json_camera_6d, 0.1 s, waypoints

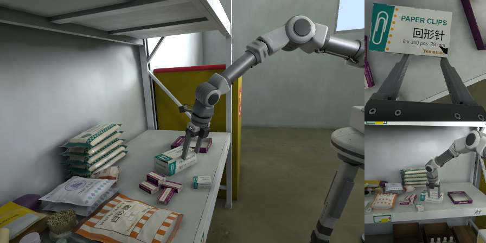R 32 119 759, -20 84 50, 72 -22 66, 60. Camera 876, -6 -96 -26
{"arm": {"position": [0.032, 0.119, 0.759], "rotation": [-0.670, -0.489, 0.559, 0.716, -0.224, 0.662], "gripper": 0.060}}

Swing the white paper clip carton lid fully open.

{"arm": {"position": [0.030, 0.119, 0.761], "rotation": [-0.670, -0.485, 0.562, 0.717, -0.227, 0.659], "gripper": 0.060}}
